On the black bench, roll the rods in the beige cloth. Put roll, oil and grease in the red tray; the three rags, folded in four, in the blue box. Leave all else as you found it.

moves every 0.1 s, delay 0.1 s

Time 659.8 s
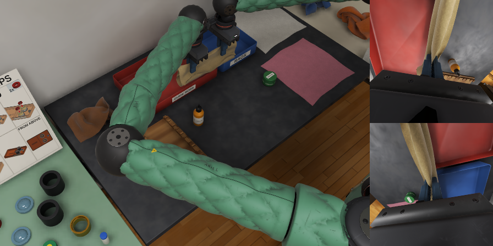C554 R525736505501600500437500578006e651677520 L498736483500600500563500422003e460677362

R472497503e467504490 L472497504
R473496504e467504490 L473496504
R473496504e467504489 L473496504
R473497504e466506487 L473496504
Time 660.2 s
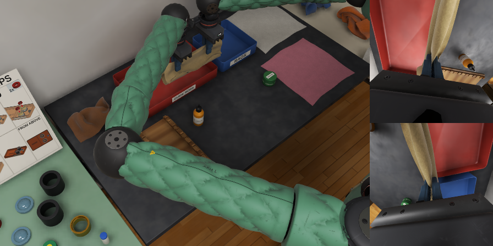C554 R511736508501600500437500578006e636677515 L483736485500600500563500422003e459677360

R473497504e464506486 L473497504
R473497504e465504485 L473497504
R473497505e465504484 L473496504
R474497507e464505483 L474496507
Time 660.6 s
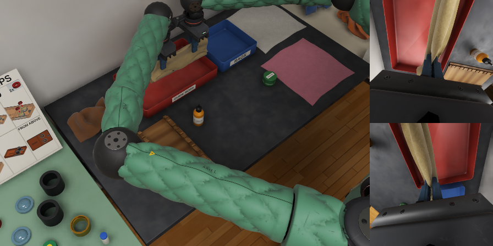C554 R499736509501600500437501578006e627677512 L472736487500600500563500422003e459677360

R475497509e465505482 L475497509
R478498512e467505482 L478498512
R481499514 L480499514
R484499516 L484499516
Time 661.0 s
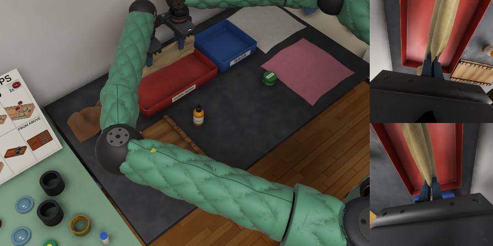C554 R487737513501600500437501578006e615677506 L460737491500600500563500422003e461677363

R486500517 L486499517
R488503517 L488503516
R490507514 L490507514
R493510510 L493509510
